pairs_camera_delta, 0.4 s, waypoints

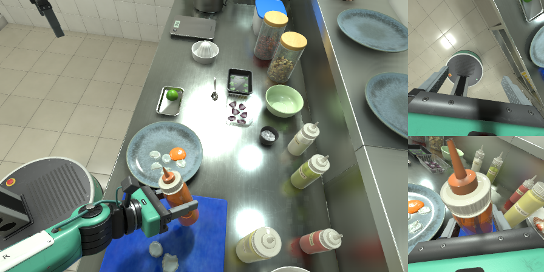R -46 150 543, 80 -12 59, 58 37 -72, 57. L -417 -313 601, -7 53 84, 62 68 -38, 110. Camera 672, 7 -53 -84

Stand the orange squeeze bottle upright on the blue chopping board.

R: position x=-4 y=+35 z=+7 rotation rx=+18.0 ry=-3.2 rz=+19.8 grip=-4 | L: position x=+0 y=+0 z=+0 rotation rx=+0.0 ry=+0.1 rz=+0.0
